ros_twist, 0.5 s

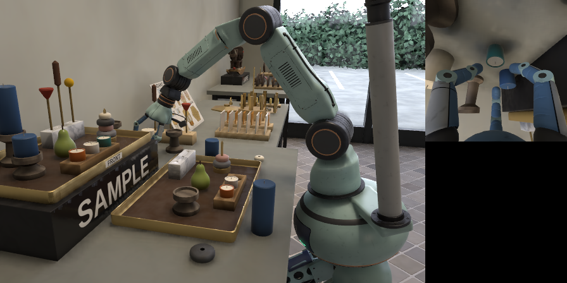R 526 -266 67, 45 -1 -89, 46 86 23, 54, tips 0 -35 146, 31 18 146, -30 17 146. Base. Camera 391 941 428, -8 -95 -29, -100 8 1

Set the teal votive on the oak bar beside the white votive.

twist: {linear: {x: -0.007, y: 0.000, z: 0.000}, angular: {x: 0.01, y: 0.68, z: -0.03}}
gripper: {position: 0.054}
thumb: {thumb_x: 0.000, thumb_y: 0.000, thumb_z: 0.000}
index: {index_x: 0.000, index_y: 0.000, index_z: 0.000}
middle: {middle_x: 0.000, middle_y: 0.000, middle_z: 0.000}
cmd_vel: {linear: {x: 0.000, y: 0.000}, angular: {z: 0.000}}
